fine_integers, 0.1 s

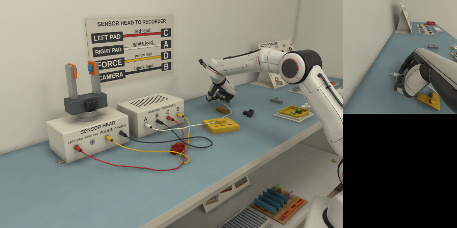R 743 -478 25, 49 -22 -84, -40 -91 0, 0, tips 24 51 154, 26 81 156, 9 63 92, -14 59 82, -31 59 74. Base. Camera 140 865 488, 51 -79 -35, -84 -54 -1
74341,-47783,2502,28447,-6010,8352,0,2425,5115,15403,2576,8052,15649,902,6291,9161,-1414,5927,8211,-3100,5866,7437,0,0,0

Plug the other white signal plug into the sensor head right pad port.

74020,-46451,6370,28503,-5894,8350,0,2454,5403,15286,2589,7756,15513,901,6327,9177,-1419,5971,8211,-3017,5896,7430,-7,1,0
